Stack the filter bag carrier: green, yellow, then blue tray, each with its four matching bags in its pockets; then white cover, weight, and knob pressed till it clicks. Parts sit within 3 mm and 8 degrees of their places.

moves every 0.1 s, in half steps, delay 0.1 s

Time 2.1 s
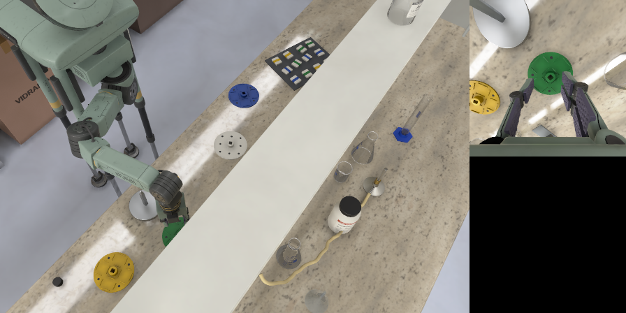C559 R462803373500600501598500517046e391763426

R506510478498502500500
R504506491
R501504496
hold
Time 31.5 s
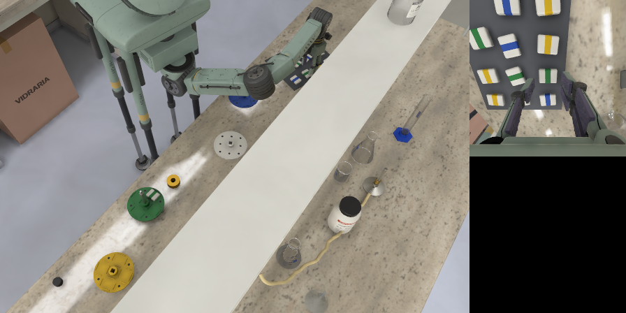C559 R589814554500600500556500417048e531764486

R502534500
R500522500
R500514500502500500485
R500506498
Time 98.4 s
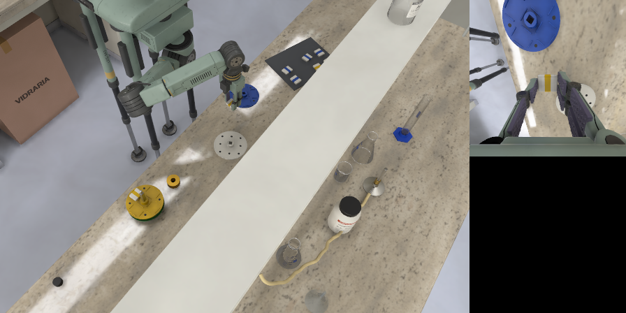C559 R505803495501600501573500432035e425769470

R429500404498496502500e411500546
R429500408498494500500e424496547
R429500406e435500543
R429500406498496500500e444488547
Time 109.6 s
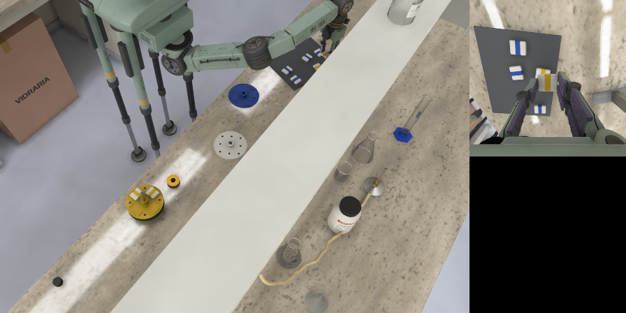C559 R605801561501600500564499423035e529762518

R425488419500496502500
R423494415
R420498413500496502500
R420500412
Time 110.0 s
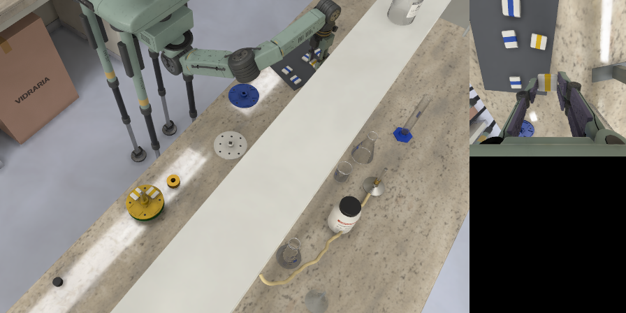C559 R591798545501600500565499424035e515759499

R420502412500496502500
R423502415500496502500
R420500412500496502500
R420500412500496502500
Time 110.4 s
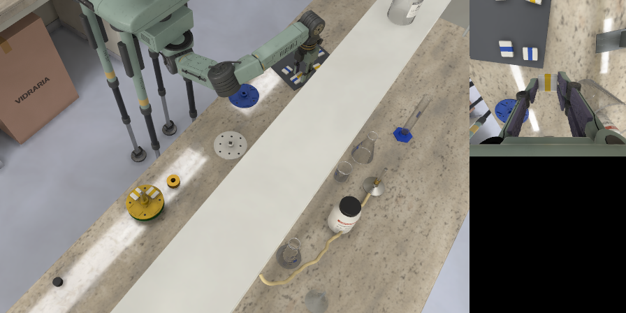C559 R574798527501600500567499426035e498759483

R420500412500496502500
R421500415
R423500415500496502500
R420502412
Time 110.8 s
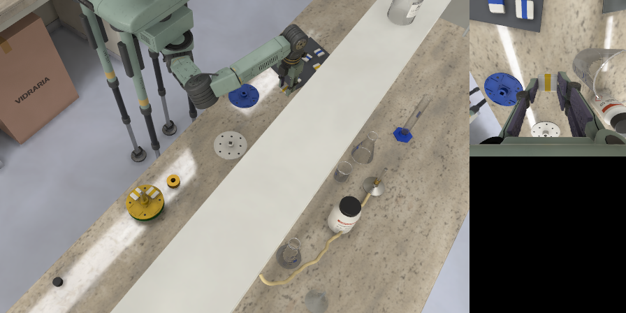C559 R558798509501600500569499428035e479761473

R420502413500496502500
R423502415
R422500413500496500500e405506492
R420500413500496500500e401494503
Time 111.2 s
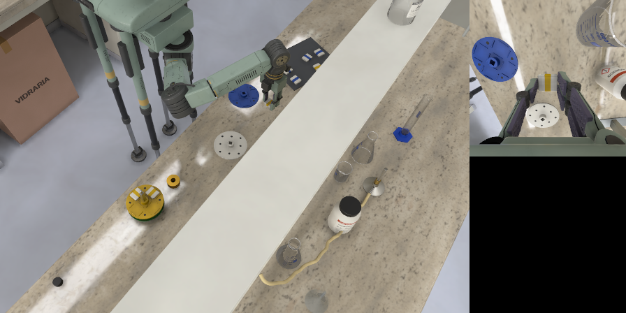C559 R542798492500600500571500429035e459766466

R418498412498496502500e405502504
R423500415498496502500e419514503
R425502415e419496515
R420500413500496500500e420494519
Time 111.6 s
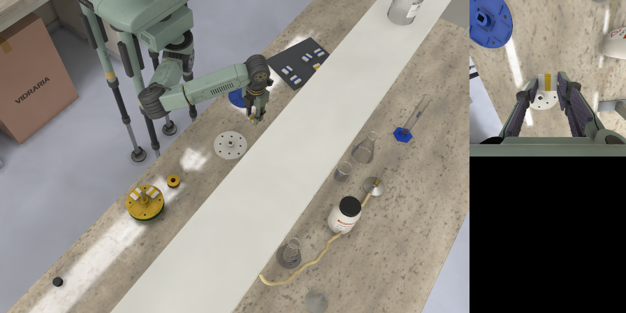C559 R525798474501600500573500432035e440767467

R421498415e432502517
R423500415500496500500e435492525
R423502415e442490525
R421498415498496502500
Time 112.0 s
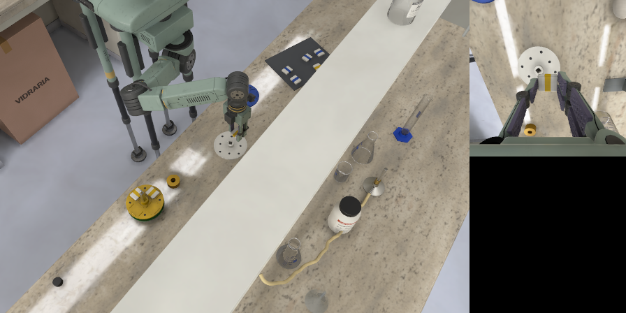C559 R509798456501600501575500433035e425767471

R421500415
R423502415498496500500e465500517
R423502415e468486522
R421498415498496500500e477490517
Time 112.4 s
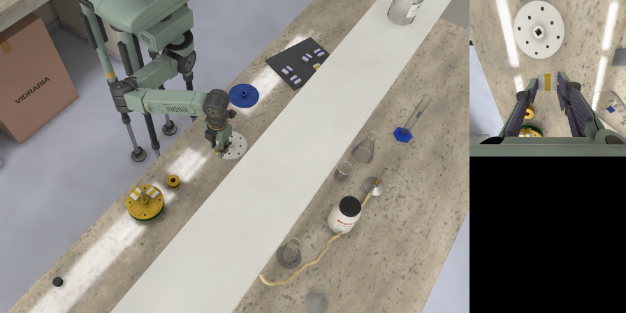C559 R493798439501600501576500435035e415767474

R420500413
R422502413500496500500
R420502413500496502500
R420500413498496502500
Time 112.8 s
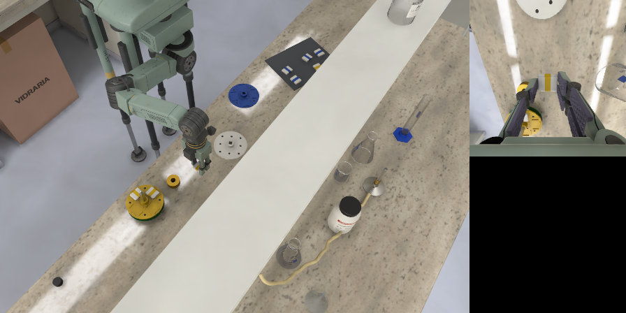C559 R477798421501600501578500437035e412767476

R425500417498496500500
R423500415
R423500417498496500500
R424502421
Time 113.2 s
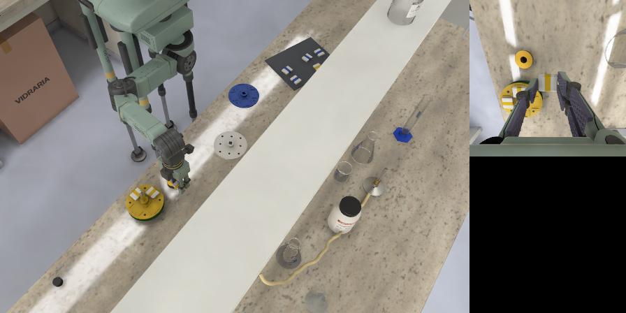C559 R460798404501600501579500439035e414769474

R428504430
R431510446498498502500
R432514462
R431520481
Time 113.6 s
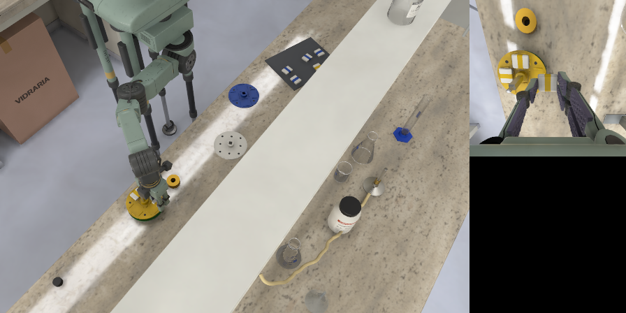C559 R444799389501600501580500441035e422769471

R432524495
R439526510
R448524518
R465518519
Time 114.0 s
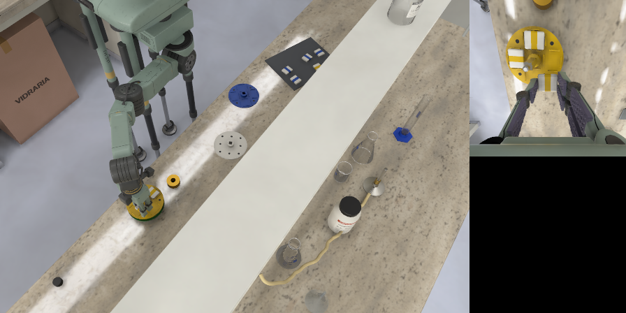C559 R431804388500600501581500441035e417771472

R480510512
R491506508
hold
hold
